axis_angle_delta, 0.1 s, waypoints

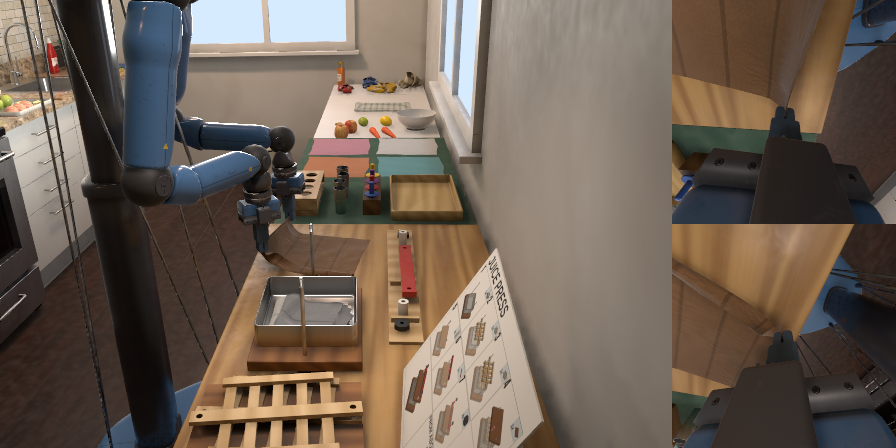R 222 -51 68, 0 0 -100, -95 -32 0, 2. L 308 167 55, 6 -1 -100, -93 36 -6, 2. Base. Camera 232 -1426 709, 12 91 -40, 99 -14 -3

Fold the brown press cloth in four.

right position: -0.1 -0.1 0.0; rotation: 0.06 -0.09 -0.99 4.6; gripper: 0.5
left position: 0.0 -0.1 0.1; gripper: 0.0
base: 0.0 0.0 0.0
